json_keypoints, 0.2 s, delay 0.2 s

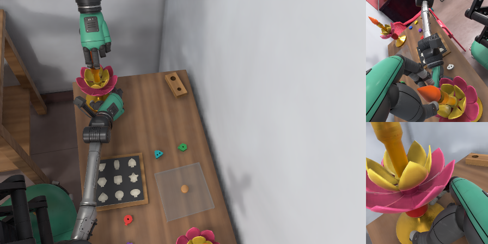R 471 273 832, -20 73 -66, 93 36 11, 56, tips 19 10 125, 24 80 125, 7 83 125, -10 41 62, -22 40 56. L 468 284 1026, 0 1 -100, 15 99 1, 26, tips 15 -24 124, 24 -66 126, 6 -66 125, -10 -43 56, -22 -42 51. Base. Camera 412 -317 1741, 28 40 -87, 92 -37 13
{"right": {"points": [495.1, 186.4, 910.9, 435.9, 259.9, 827.7, 506.3, 286.9, 836.1], "thumb": [18.7, 10.5, 124.6], "index": [23.8, 80.0, 125.4], "middle": [7.5, 82.7, 124.5], "ring": [-9.7, 40.9, 61.7], "little": [-21.6, 39.7, 55.8]}, "left": {"points": [467.3, 283.0, 1146.0, 471.3, 306.8, 1026.2, 464.5, 260.9, 1025.9], "thumb": [15.0, -24.4, 123.9], "index": [23.9, -65.7, 125.5], "middle": [5.9, -66.1, 125.2], "ring": [-10.1, -43.2, 55.8], "little": [-22.0, -42.1, 50.7]}, "base": [0.0, 0.0, 0.000]}

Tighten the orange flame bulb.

{"right": {"points": [495.6, 187.0, 904.8, 436.9, 260.0, 821.1, 505.6, 286.3, 828.6], "thumb": [14.7, 11.6, 124.6], "index": [23.7, 81.0, 125.4], "middle": [6.5, 80.7, 125.5], "ring": [-9.9, 40.5, 62.1], "little": [-20.7, 39.7, 56.1]}, "left": {"points": [467.5, 284.0, 1145.2, 447.0, 306.0, 1025.4, 487.8, 264.3, 1025.0], "thumb": [14.7, -20.5, 123.9], "index": [23.9, -73.0, 125.6], "middle": [5.9, -73.1, 125.2], "ring": [-10.1, -41.9, 61.0], "little": [-21.1, -39.8, 55.9]}}
